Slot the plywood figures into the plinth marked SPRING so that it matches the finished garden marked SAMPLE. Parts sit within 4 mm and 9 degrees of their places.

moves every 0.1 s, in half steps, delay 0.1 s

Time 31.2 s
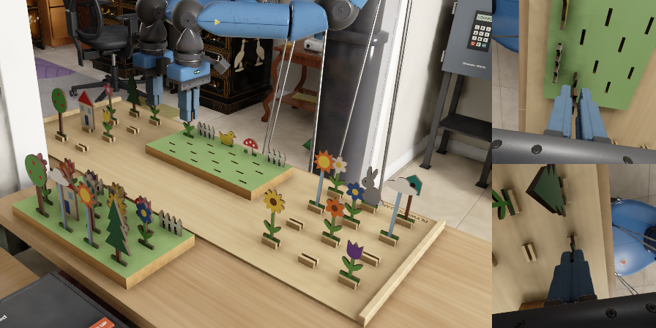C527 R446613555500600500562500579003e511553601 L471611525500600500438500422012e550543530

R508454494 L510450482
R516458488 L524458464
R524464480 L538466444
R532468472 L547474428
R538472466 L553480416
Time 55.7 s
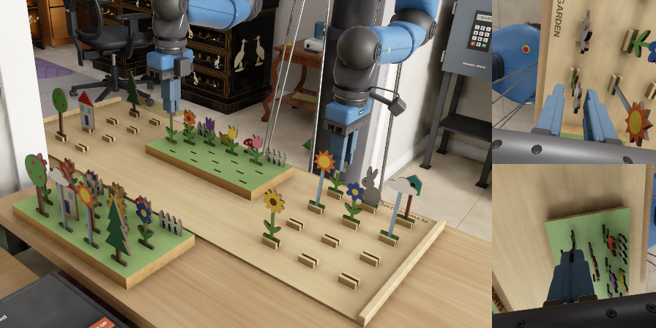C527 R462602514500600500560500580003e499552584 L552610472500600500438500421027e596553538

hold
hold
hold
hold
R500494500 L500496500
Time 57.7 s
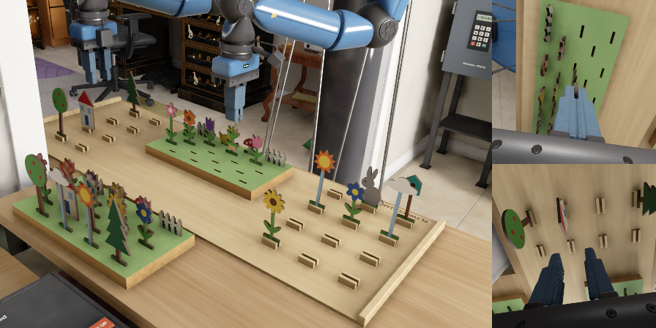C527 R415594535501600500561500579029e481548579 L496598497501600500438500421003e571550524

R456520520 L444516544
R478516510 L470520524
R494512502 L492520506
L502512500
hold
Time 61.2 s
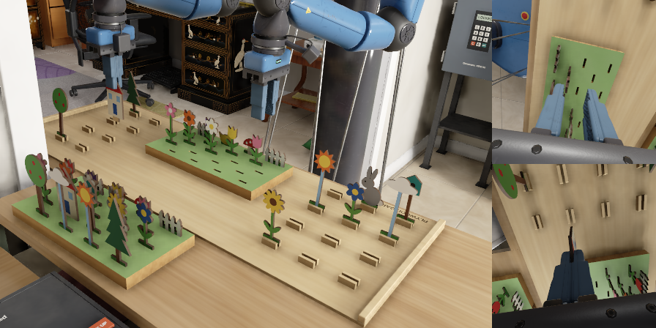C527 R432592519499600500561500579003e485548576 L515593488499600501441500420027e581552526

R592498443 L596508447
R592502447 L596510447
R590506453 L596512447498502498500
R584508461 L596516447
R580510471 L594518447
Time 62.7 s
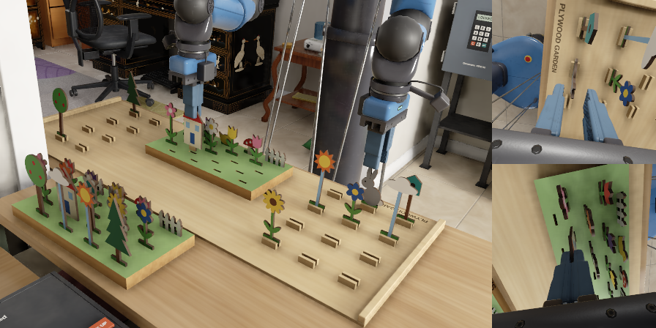C527 R475600504500600500562500579003e500551579 L566603461500600500438500421027e593553535

R500502502 L500518500
R500506502 L502534500
R500510502 L502534500
R500512502 L500526500
L500514500
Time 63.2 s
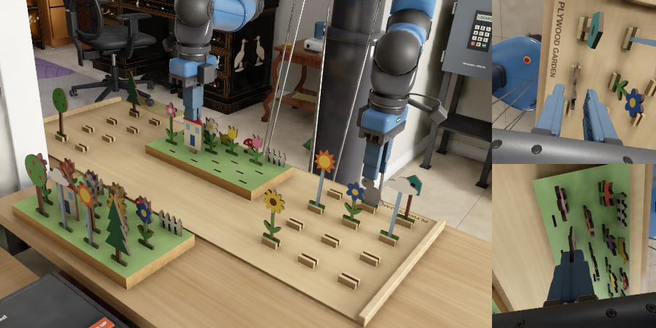C527 R475602504500600500562500579003e500551579 L566609461500600501438501421027e593553535

R500502500
hold
hold
hold
hold
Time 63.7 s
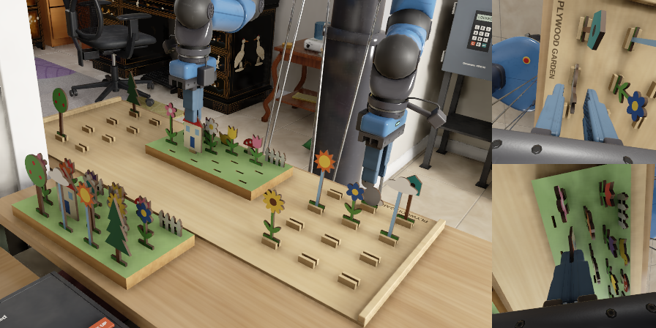C527 R475603504500600500562500579003e500551579 L566610461500600500438500421027e593553535

hold
R500506500500496500500
R500512500500492500510 L500500502500500500473
R500508500500494500509
hold
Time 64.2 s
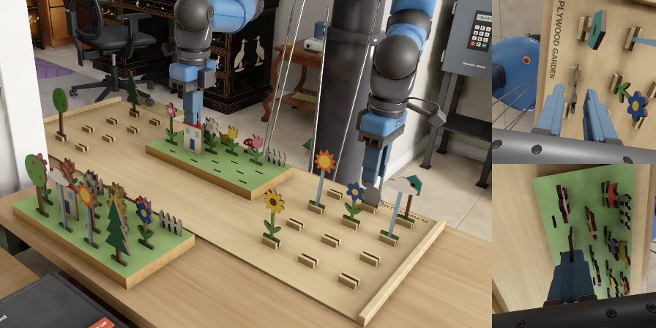C527 R475604504500600500559500581003e500551579 L566610461500600500438500421027e593553536

hold
hold
hold
hold
hold
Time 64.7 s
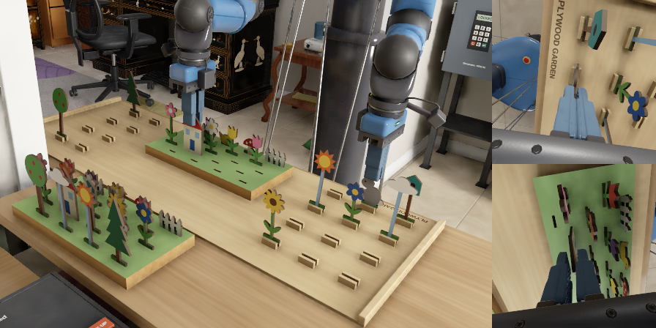C527 R475604504500600500558500581012e500551579 L566610461500600500438500421004e593553536

R500496502 L500496500
R500474502 L500478500
R496452502500500500521 L496460500
R476444504 L482456508
R452448510 L462460516
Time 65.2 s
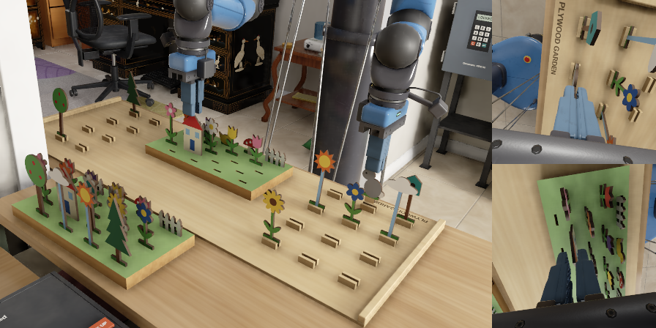C527 R474597504500600500558500581012e500551579 L565604461500600500438500421003e593553535

R430458516 L442468524
R414468523500502500500 L428474531
R402478525 L416480539
R396484525 L408484543
R394490525502502500500 L404490545
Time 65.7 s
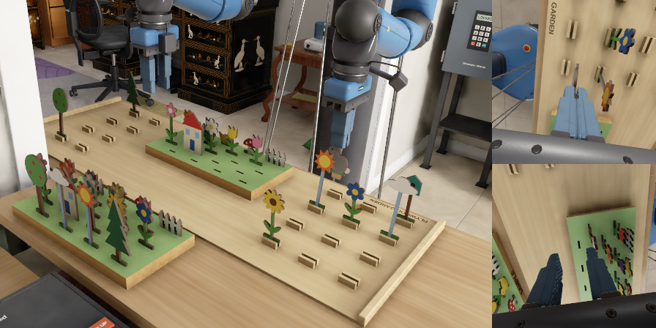C527 R452588510500600500559500581033e494550576 L547597469501600500438500421003e593553533

R394496527 L402494547
R394500527500502502500 L402498549
R394504525 L402502549
R394508525500502502500 L404506549
R394510527 L408510547
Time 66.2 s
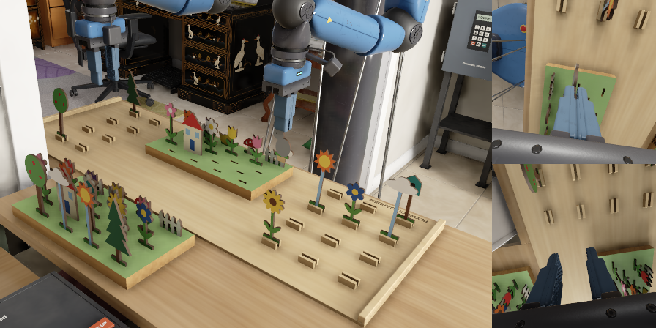C527 R423588517500600500560500580033e480545571 L520596482501600500438501421003e585553527

R400512525 L416512545
R406514521500502502500 L426514541
R422514519 L442516534
R442514514 L458518526
R468514506 L478520514
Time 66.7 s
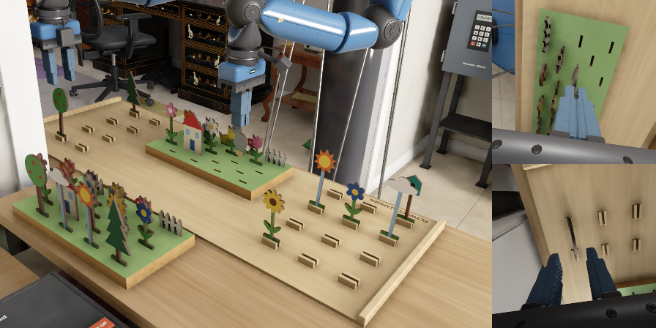C527 R398592523500600500562500579033e464538568 L500600493501600500438501421003e574551524

R492510502 L494520504
R502504500 L502512500
L502504500
hold
R500500500
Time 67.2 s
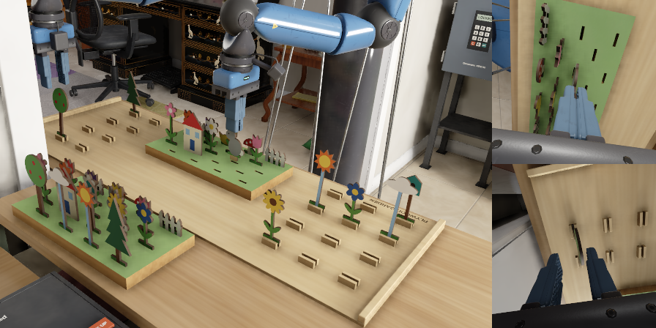C527 R395594523500600500561500579033e462536568 L498603495500600500438500421003e572551524

R500504500 L500500500
R500520500 L502502500
R500536500 L502506500
R500534500 L502510500
R500526500 L500512500
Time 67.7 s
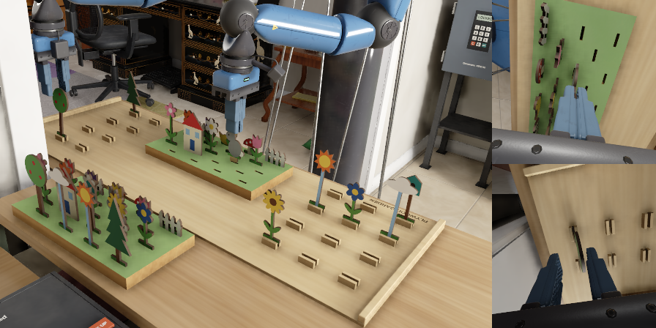C527 R395599523500600500561500579033e462536568 L498604495500600500438500421003e572551524

R500514500
L500502500
hold
hold
hold
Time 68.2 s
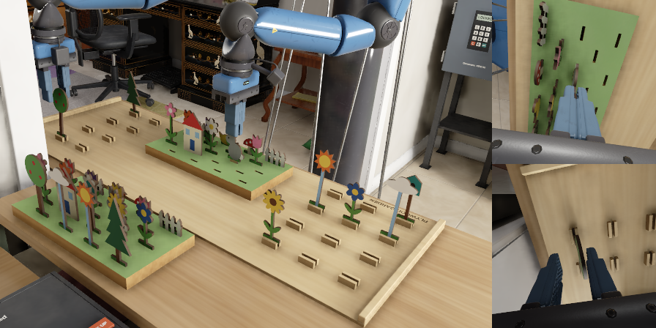C527 R395602523500600500561500579033e461536567 L498606495500600500438501421003e572551524

L500506500
R500500500500502500467 L500512500500500500510
L500508502500500500509
hold
hold
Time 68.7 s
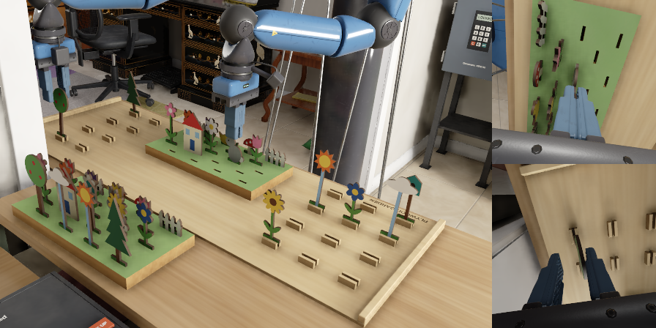C527 R395602523500600500562500578023e461536567 L498607495500600500438501421004e572551524

hold
hold
R500494500 L502496500
R500478500 L502474498
R502460500 L504452498500500500517
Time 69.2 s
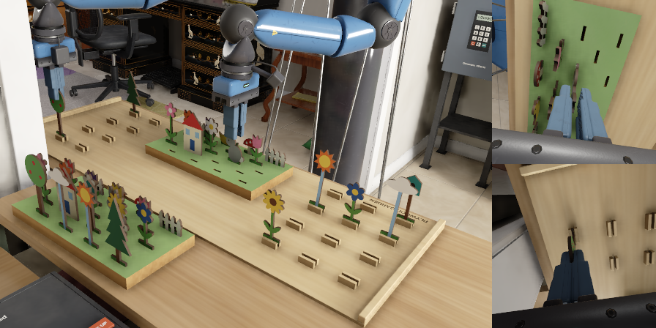C527 R395601523500600501562500578003e461535567 L498606495500600501438501421012e572551524

R514454496 L522446488
R532460492 L544450476
R548466488 L566458466
R560472484 L580466455
R568476480 L590476451
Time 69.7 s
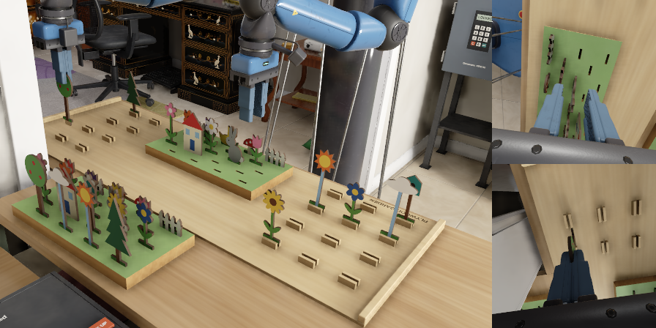C527 R403590521499600500562500578003e466539568 L509593489500600501438500421029e577552525

R576482477 L594484447
R584488477 L596490447
R588492477 L596496447
R592494475 L596502447
R594498473 L596504445
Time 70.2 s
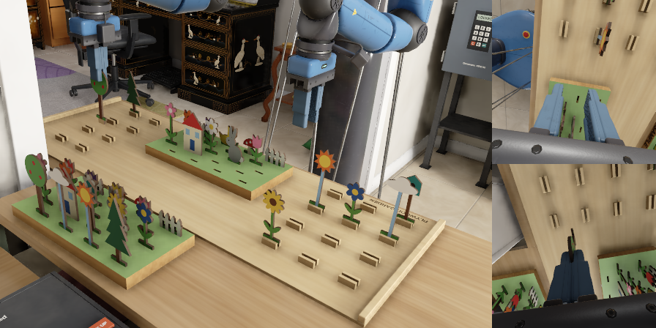C527 R425586515499600500562500578003e479545570 L535590474500600501438500421029e588553528

R592502473 L596506445
R588506475 L596510445
R584508477 L596514445
R580512477 L596516447
R572514479 L592516447
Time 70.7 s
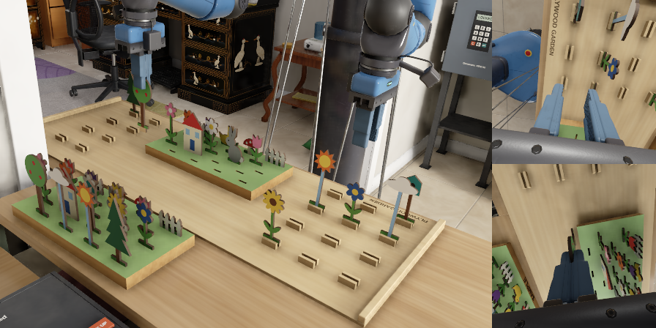C527 R450587508499600500562500578003e490548573 L561592460499600501438500421029e591553531

R560516484 L586516451
R548516488 L572518457
R536520490 L556518466
R518522494 L532516482
R504520498 L510512494
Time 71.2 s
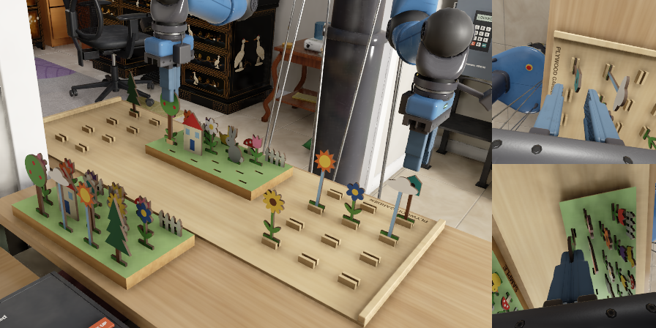C527 R464592504499600501562500578003e496550575 L581597449500600501438500421029e591553526

R500512502 L500508500
hold
hold
hold
L500518498
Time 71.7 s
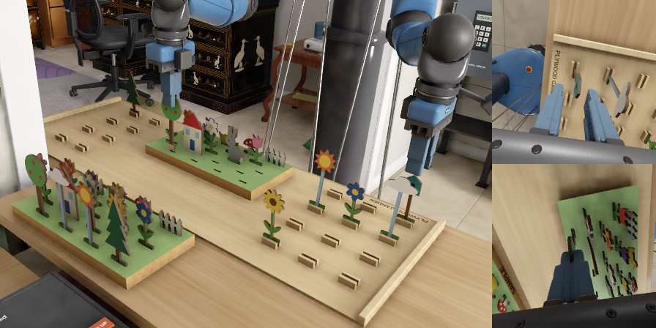C527 R464595504500600500562500578003e496550576 L581598449500600501438501421029e591553526

R500502502 L500536500
R500506502 L500536502
R500508502 L500524500
R500508502 L500512500
R500510500
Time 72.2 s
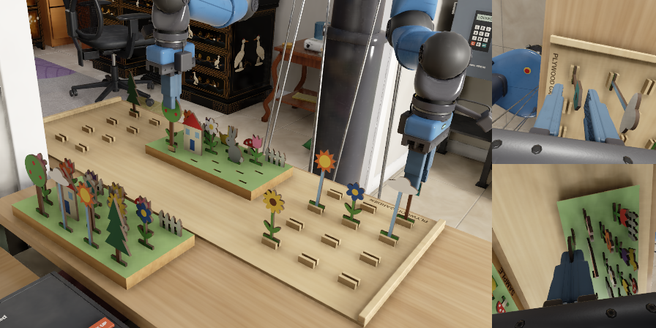C527 R464596504500600500562500578003e496550576 L581606448500600501438501421029e591553527

hold
hold
hold
R500506502500494500500 L500500500
R500512502500490500510 L500500500500500500471
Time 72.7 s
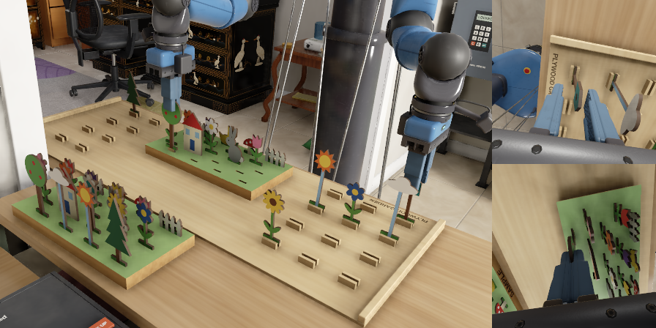C527 R464597504500600500562500579003e496550576 L581606448500600500438500421029e591553527

R500510500500492500509
hold
hold
R500500500
hold
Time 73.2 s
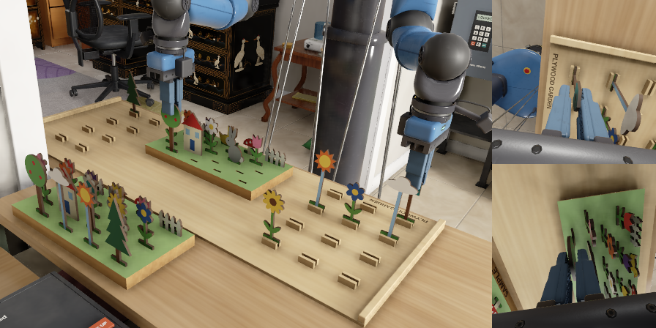C527 R464599504500600500558500581012e497550576 L581606448500600501438501421007e591553527

hold
hold
R500496500 L500496500
R500474500 L500478500
R500452502500500500521 L496460502
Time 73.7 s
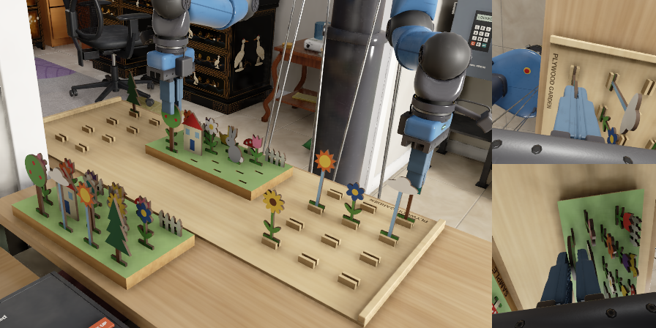C527 R464598505500600501558500582012e497550576 L581605448500600500438500421003e591553527

R494450510 L480456510
R488460522500502500500 L460460518
R482470534498502500500 L440466528
R478476544496502502500 L424470535
R472484552496502502500 L412476541
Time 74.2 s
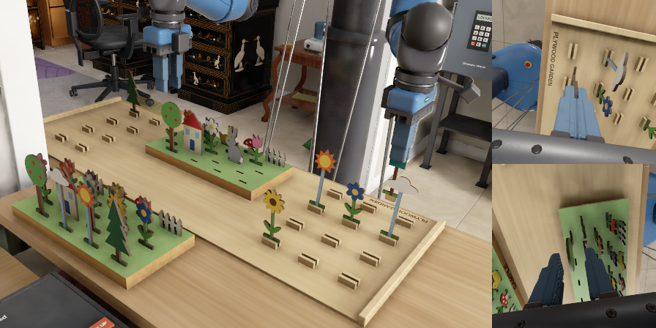C527 R461587510499600499559501581033e496550578 L571594453501600500438500421003e591553528

R468490560496500502500 L406482545
R464494566496500504500 L404486545500500502500
R462498570498502504500 L400490545
R461502574 L400494547
R459504576 L400498547
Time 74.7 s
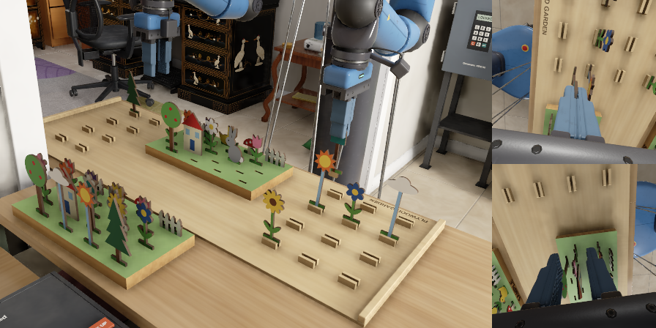C527 R451585528497600495560506580033e500552589 L545590465501600500438500421003e589553528

R459506578502502500500 L398500547
R457508578504502500500 L398502547
R459510576506502498500 L400504547
R461512572506502498500 L400508547
R462512568506500496500 L402512547
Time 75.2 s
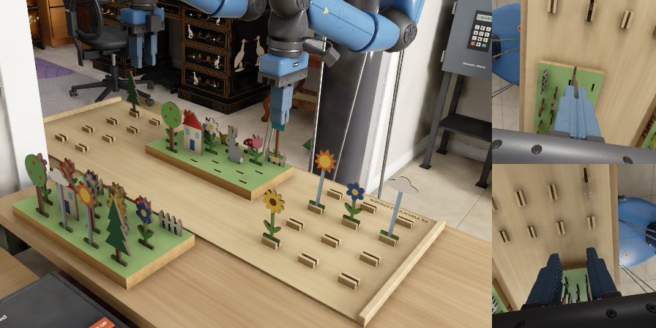C527 R440587549498600498561503579033e503553595 L517591478501600500438500421003e581552524

R466512562504500496500 L406512547
R470514556 L412514547
R474514548502502500500 L420516543
R480514538 L436518534
R484514528500502502500 L452520526
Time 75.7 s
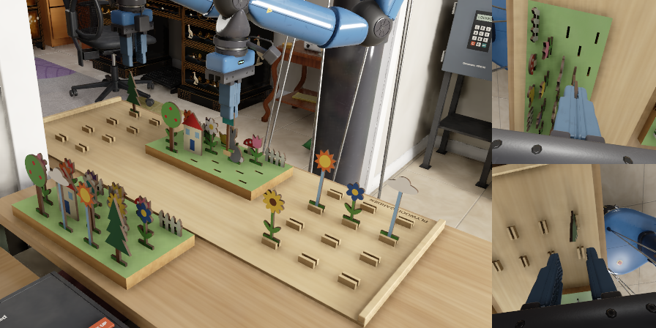C527 R431591565501600500562500579033e502553595 L493595490501600500438500421003e567549521

R492514514 L474520514
R500510504 L492520504
R502506500 L502512500
hold
hold
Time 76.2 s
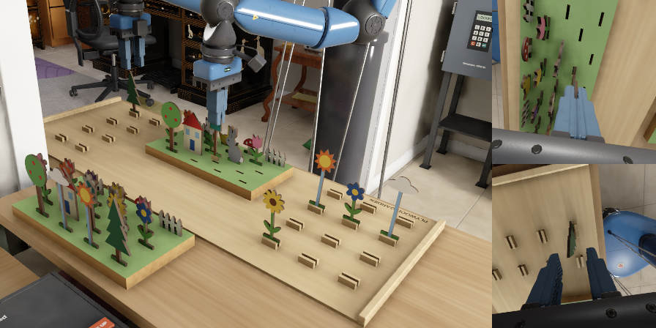C527 R430594567500600500562500578033e503553596 L489599493500600500438500421003e563548521

L500500500
hold
L500504500
L502508500
L502510502
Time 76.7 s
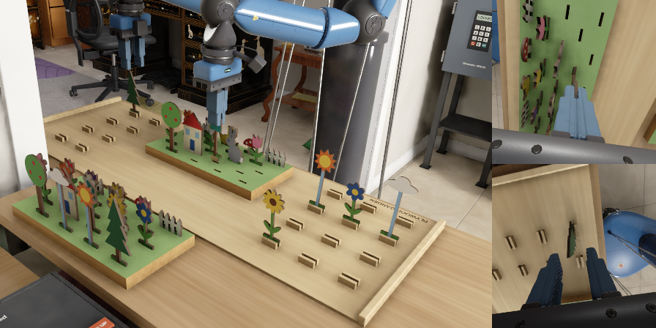C527 R430594567500600500562500578033e503553596 L489600493500600500438500421003e563548521

L500510502
L500508500
hold
hold
hold
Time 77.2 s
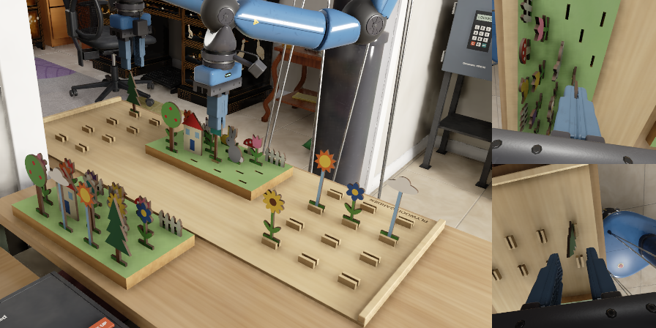C527 R430594567500600500562500578033e503553596 L489602493500600500438500421003e564548521

hold
L500504500500496500500
L500510500500490500510
L500508500500492500509
hold
hold
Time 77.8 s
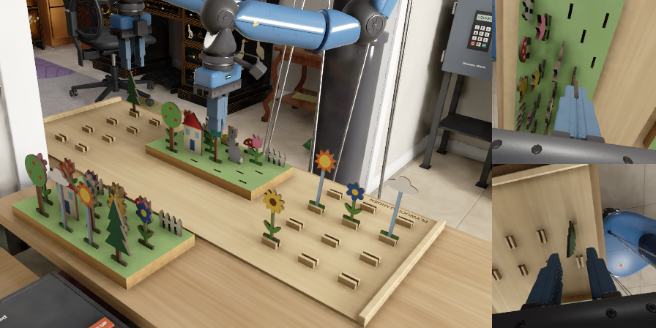C527 R430594567500600500562500578033e503553596 L489603493500600500442500419003e564548521

hold
hold
L500496500
L500474502
L504450498500500500515
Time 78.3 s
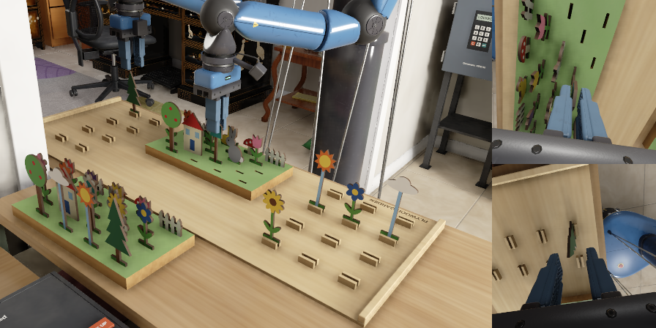C527 R430594567500600500562500578033e503553596 L489603493500600500442500419012e564548521

L520444486
L540448472500502500500
L562458456
L576466445
L584476441498502500500
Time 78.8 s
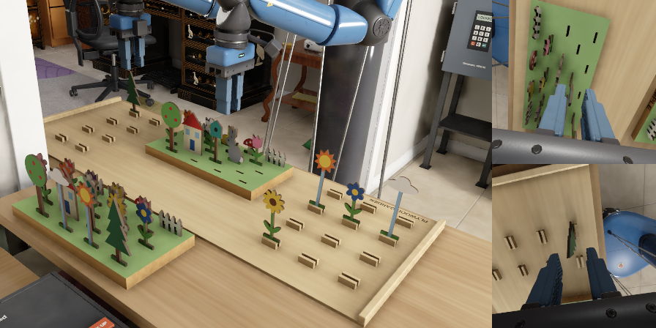C527 R430594567500600500562500578033e503553596 L497590487500600500441500419027e568549521

L588484437498502502500
L588492435
L590498435498502500500
L588506435
L588512435
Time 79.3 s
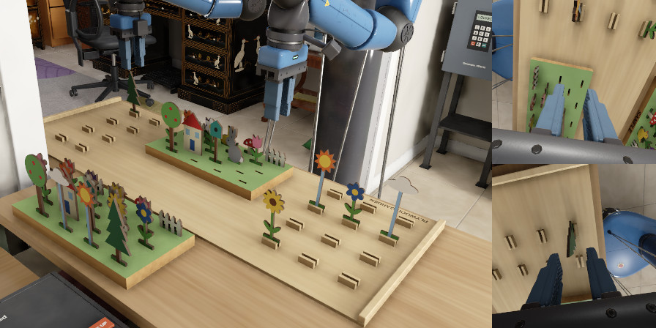C527 R430594567500600500562500578033e503553596 L521586470498600499440498420027e579551521

L588518435500502496500
L586526437502502494500
L582536441
L576544445500502498500
L564550454
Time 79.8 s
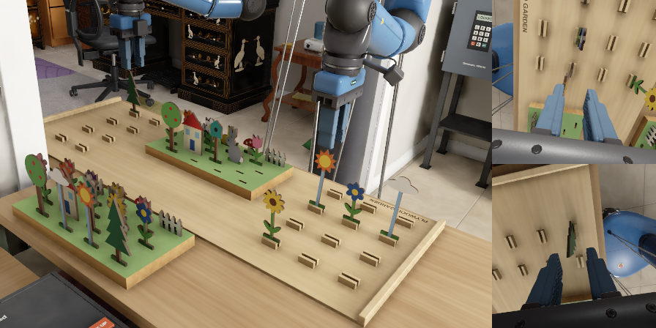C527 R430594567500600500562500578033e503553596 L544592453500600500439500421027e584552519

L548548464
L526534482
L508520494
hold
hold
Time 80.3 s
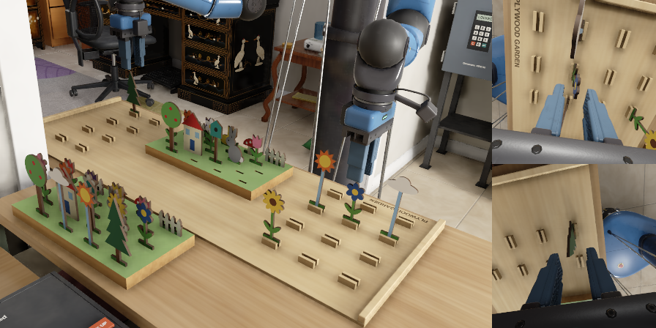C527 R430594567500600500562500578033e503553596 L555602445500600500438500421027e586552518

hold
hold
L502520502
L502536502
L502536502
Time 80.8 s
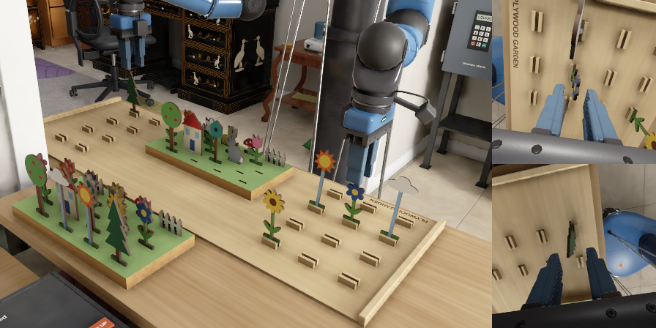C527 R430594567500600500562500578033e503553596 L555604445500600500438500421027e586552518

L500526500
L500514500
hold
hold
L500498500500500500473
hold
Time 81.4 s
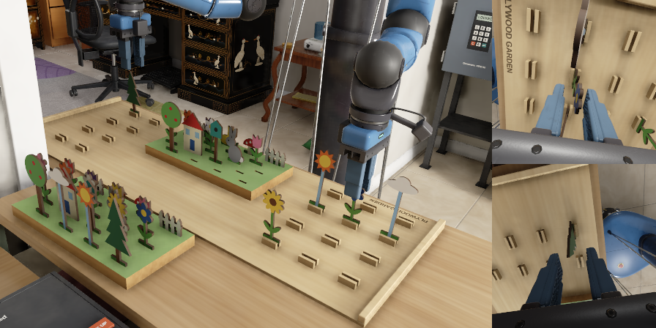C527 R430594567500600500562500578033e503553596 L555610446500600500438500421027e586552519

hold
hold
hold
hold
hold
hold
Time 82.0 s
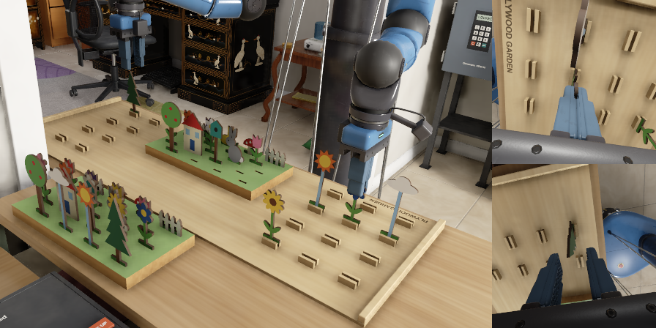C527 R430594567500600500562500578033e503553596 L555610446500600500438500421004e586552519

L500496500
L500478500
L500460504
L500458528
L498464556
L485472576
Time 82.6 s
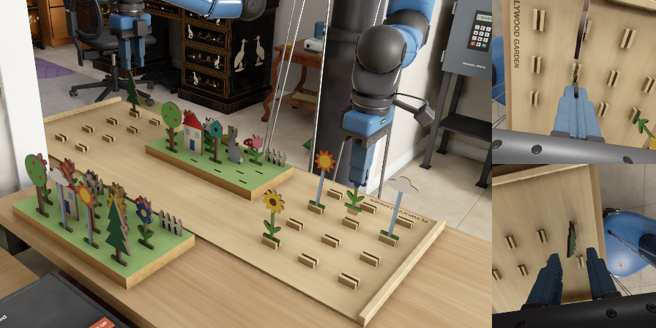C527 R430594567500600500562500578033e503553596 L555603448500600500438500421003e587552521

L467478584
L445484582
L425490573
L410496563
L404502555
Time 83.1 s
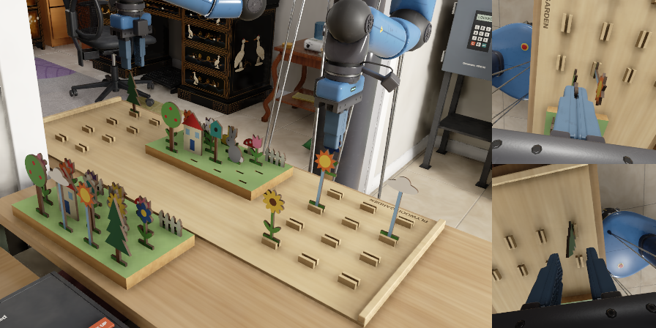C527 R430594568500600500562500578033e503553596 L543597469501600499438500421003e591553531

L400506547
L400510541
L410512535
L426516527
L458520514
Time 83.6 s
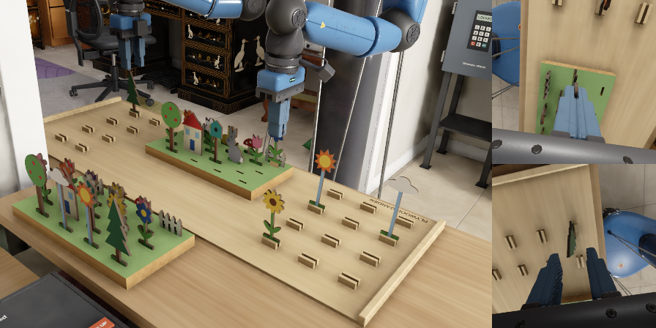C527 R430594567500600500562500578033e503553596 L518599482501600500438501421003e583552526

L486520504500500502500
L498512500
hold
hold
hold
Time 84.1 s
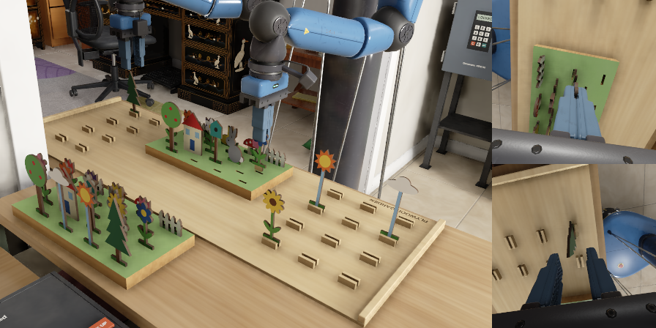C527 R430594567500600500562500578033e503553596 L512603484500600500438500421003e580552525

L500502500
L500506500
L502512500
L502512502
hold
